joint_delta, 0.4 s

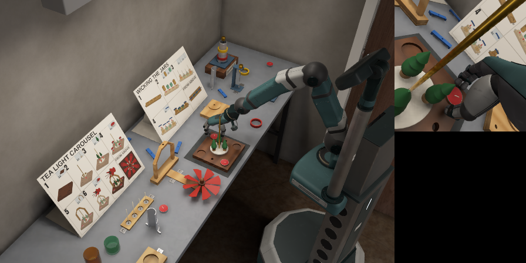R joints -27 21 117 4 0, 532 258 37, 1 1 -100, 89 46 1, 45, tips 15 17 124, 24 77 126, 6 77 125. Torso joints 518. Base. Camera -475 1312 1477, 52 -49 -70, -68 -74 1

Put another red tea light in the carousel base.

R500482496522500505t500497500i500503500m500502500
